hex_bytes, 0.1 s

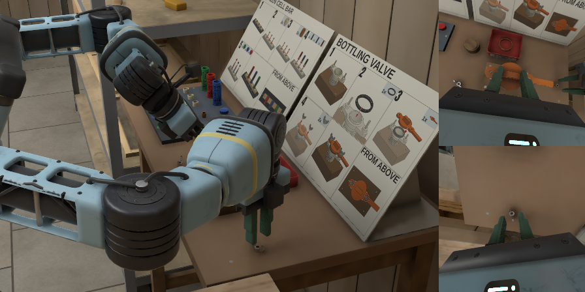R 61 650 858, 0 100 -1, 74 1 67, 26. L -22 561 1043, 64 74 20, 31 -1 -95, 35. Base. Camera 691, -1 48 88, 100 2 0

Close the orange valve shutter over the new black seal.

800800800800800800C337F480280C800800800FCD800800800
